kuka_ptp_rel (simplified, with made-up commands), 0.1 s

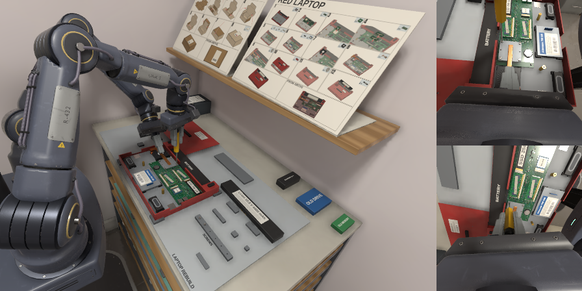R joints -62 54 -51 82 22 68 86, 474 22 138, 0 0 -100, -96 -29 0, 16. L joints 11 37 2 106 34 47 -125, 449 113 49, 0 -71 -70, -100 -1 0, 0. Torso joints 458. Base. Camera 134 -632 620, 53 64 -55, 81 -58 10

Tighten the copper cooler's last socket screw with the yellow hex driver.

R: PTP_REL {A1 -1.10, A2 1.27, A3 -2.56, A4 0.09, A5 2.43, A6 0.75, A7 10.65}
R: GRIP(0.1)
